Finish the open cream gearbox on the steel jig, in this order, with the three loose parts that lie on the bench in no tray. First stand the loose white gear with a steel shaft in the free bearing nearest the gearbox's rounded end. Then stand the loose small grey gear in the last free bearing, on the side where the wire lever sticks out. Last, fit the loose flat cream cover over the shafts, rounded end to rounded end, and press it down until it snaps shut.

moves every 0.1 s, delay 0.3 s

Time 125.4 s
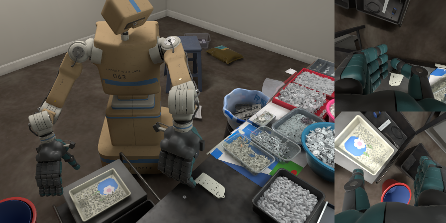C539 R392737426523591465476470408156t500404681i543593684m514593684r486593684l457593684e351719513 L518679387505598481559513580006t500514674i543483683m514483683r486483683l457483683e523659469

L502508503t500512505
L502508503500500501500t500513505
L502502501498500501500t500514505
L503493498496500502500t500515504
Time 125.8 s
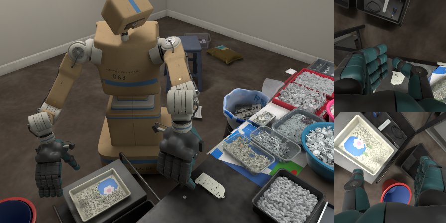C539 R391736425523591465475471407156t500404681i543593684m514593684r486593684l457593684e351717514 L518677386506598481559512580012t500518679i543480683m514480683r486480683l457480683e523655469

L504483495495500502500t500514504
L503474492494500502500
L500469490494500501500t500498499
L500471489495500501500t500493497
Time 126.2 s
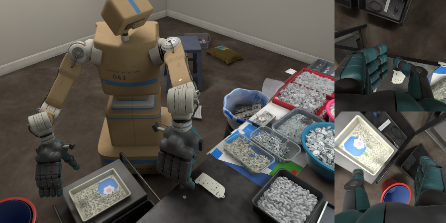C539 R392736425523591465476471407156t500404681i543593684m514593684r486593684l457593684e351717514 L518676385505598478559515579018t500524682i543480683m514480683r486480683l457480683e524656469

R500499501 L500474488495500501500t500492497
L501474488495500500500
L501476490496500500500
L500479492496501501500
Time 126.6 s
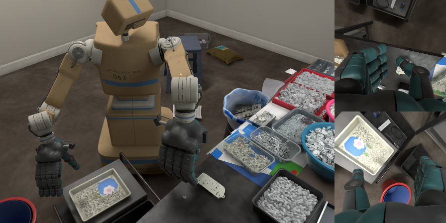C539 R392736425523591465476471408156t500404681i543593684m514593684r486593684l457593684e350717514 L518665380503596471559522578023t500529683i543480683m514480683r486480683l457480683e523646468

L500488496
hold
L501500503
hold
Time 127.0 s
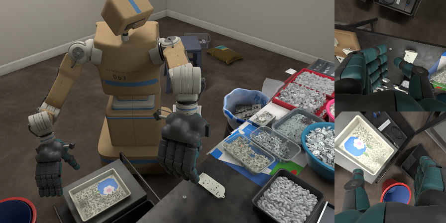C539 R392736425523591465476471408156t500404681i543593684m514593684r486593684l457593684e350717514 L518655374502594466559526576018t500524681i543480683m514480683r486480683l457480683e520633469

hold
R500504501e505506497 L500505503e496501499
R500512501501500500500e503514496 L500515502e498513496
R500518501e501519495 L501522501e499524493
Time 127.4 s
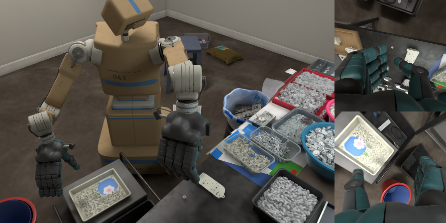C539 R392736425523591465476471407156t500404681i543593684m514593684r486593684l457593684e350717514 L518654373501594465559527576018t500524681i543480683m514480683r486480683l457480683e520632469

R500515500e499519495 L501517502e500524493
R501505500499500500500e500512495 L501504504e499512496
R501497501 L500495506
hold
